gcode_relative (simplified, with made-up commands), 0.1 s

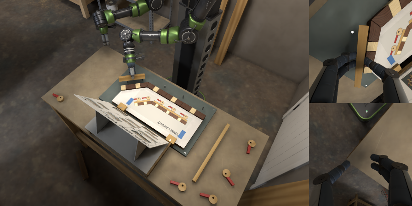R 350 -399 88, 0 0 -100, 56 83 0, 48, tips 0 -33 146, 12 31 146, -12 32 146. L 428 -31 96, 14 20 -97, 56 79 25, 11, tips 0 14 144, 12 -15 146, -12 -15 146. Base. Camera 898 656 1094, -36 -39 -85, -72 69 -1

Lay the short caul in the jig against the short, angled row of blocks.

T1 G91 G1 X0.0 Y0.0 Z0.0 A0.0 B0.0 C0.0 S47.6
T2 G91 G1 X0.1 Y0.6 Z-4.7 A-0.2 B-0.2 C0.0 S0.0
T2 M100 (index) 0.0 0.6 -1.0
